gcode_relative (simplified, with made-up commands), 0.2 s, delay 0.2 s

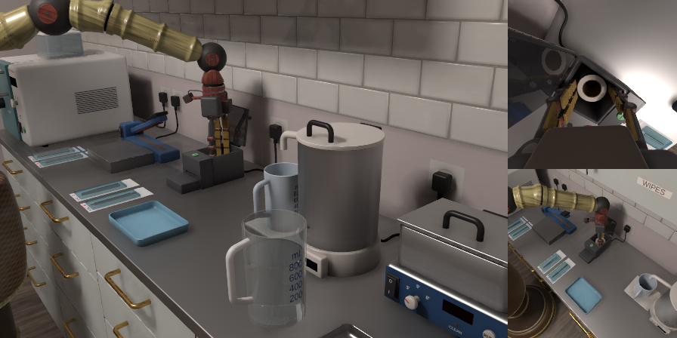R 242 -739 72, 0 -1 -100, -99 13 0, 68. Camera -1098 -1046 519, 93 14 -34, 14 -99 -4

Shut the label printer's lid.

G91 G1 X2.5 Y-2.9 Z22.4 A-4.5 B-0.1 C5.6 S25.6
